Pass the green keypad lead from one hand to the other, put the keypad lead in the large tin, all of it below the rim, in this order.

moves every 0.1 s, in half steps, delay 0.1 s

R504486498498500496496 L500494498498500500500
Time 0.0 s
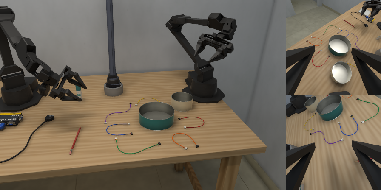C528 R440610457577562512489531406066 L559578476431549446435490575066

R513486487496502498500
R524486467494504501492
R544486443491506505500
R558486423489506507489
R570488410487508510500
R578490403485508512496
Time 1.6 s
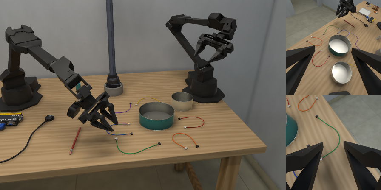C528 R474624414559579486468508405037 L559578476431549446435490575066

R528520481490502503500
hold
hold
hold
R511480493495500494496
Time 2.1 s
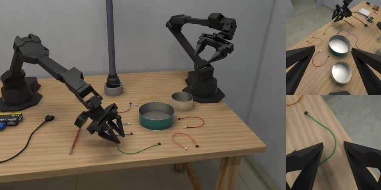C528 R478632411555582483467502406037 L559578476431549446435490575066

R515494490
R519514488496500496495
R521528488
R519534488496498498496
R517528490
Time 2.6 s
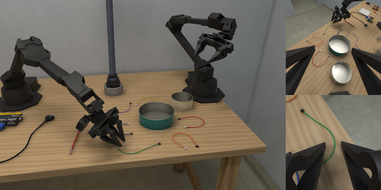C528 R479637410554582482466502406028 L559578476431549446435490575066

R513518492496498496496
R513508494
R513500494495500494480
R512494497
hold
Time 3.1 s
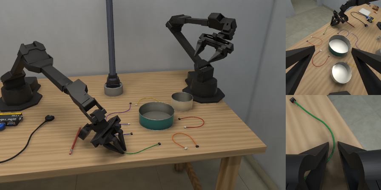C528 R480645409554582482468501405011 L559578476431549446435490575066

hold
hold
R501494492
hold
hold
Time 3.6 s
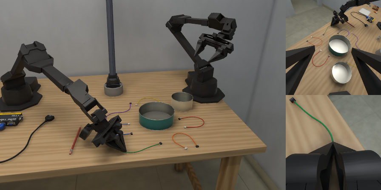C528 R481645409555582482468501405000 L559578476431549446435490575066

hold
R499478494 L483496490496506500497
R496456496 L466498482494510501495
R492424499498498498500 L442502470494518501500
R488388503498496496500 L430506464494522501497
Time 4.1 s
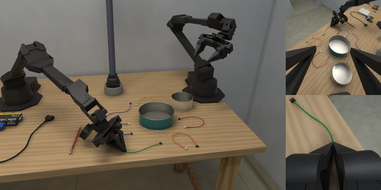C528 R481645410555582482468501405000 L557578475430548447436492577061

R491348507495492492500 L417508457492524501500
R493318509493488489500 L410506454492526501497
R492306517492484487500 L408506450490526501500
R492304521492484487500 L408502448488528501500
R495302531492484485500 L408498448488528501500
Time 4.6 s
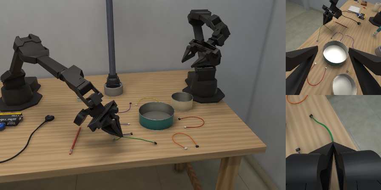C528 R478628413555583487474502404000 L541582468422547459451495587055

R499306544492484485500 L406496448488526501495
R503316564492482485500 L404496450488526503500
R508328588492480485500 L402494451488526503497
R515350613492480485500 L402494451488528503500
R516374629492480487500 L402492453490526503500
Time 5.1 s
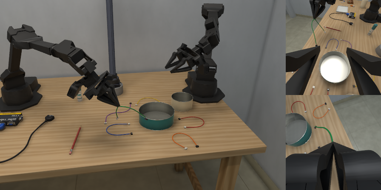C528 R477601421559580493485502401000 L523584459415545473470501595047

R517406631495482489500 L409492456490526503500
R513430617497484488500 L417490463490522503495
R510444589 L430488470490518503500
R505452564495494491500 L443486478492514503500
R500456538 L462484486
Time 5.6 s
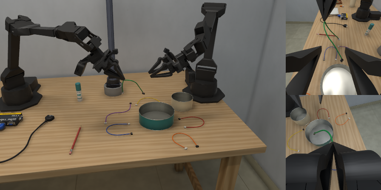C528 R481589445563578499497502400000 L505586452411544486487506599042

R498460520495498492500 L479484490
hold
hold
hold
hold
